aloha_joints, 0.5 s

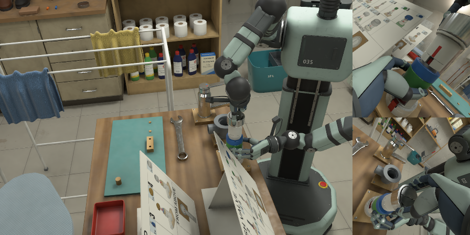R joints 134 -8 -27 91 -65 -77 -142, 405 -250 219, 0 0 -100, -100 0 0, 53, tips 13 6 105, 20 71 105, 5 72 105, -8 33 51. L joints 66 -3 49 81 -48 26 -22, 408 -244 89, -12 -99 -8, -99 12 -2, 51, tips 15 -8 105, 20 -72 107, 7 -71 105, -9 -37 47. Torso joints 741. Base. Camera 1326 -134 950, -74 -26 -62, -29 95 -6
[1.153, -0.050, 0.849, 1.408, -0.833, 0.447, -0.380, 0.64, 0.015, -0.008, 0.105, 0.020, -0.072, 0.107, 0.007, -0.071, 0.105, -0.009, -0.037, 0.047, 2.330, -0.143, -0.480, 1.583, -1.128, -1.345, -2.481, 0.65, 0.013, 0.006, 0.105, 0.020, 0.071, 0.105, 0.005, 0.072, 0.105, -0.008, 0.033, 0.051, 0.741, 0.000, 0.000, 0.000]

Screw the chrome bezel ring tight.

[1.146, -0.052, 0.851, 1.390, -0.807, 0.440, -0.356, 0.46, 0.016, -0.047, 0.093, 0.018, -0.062, 0.107, 0.004, -0.049, 0.099, -0.009, -0.037, 0.047, 2.455, 0.244, -0.305, 1.692, -0.886, -1.172, -1.876, 0.47, 0.013, 0.018, 0.104, 0.019, 0.066, 0.105, 0.005, 0.065, 0.104, -0.008, 0.034, 0.048, 0.740, 0.000, 0.000, 0.000]
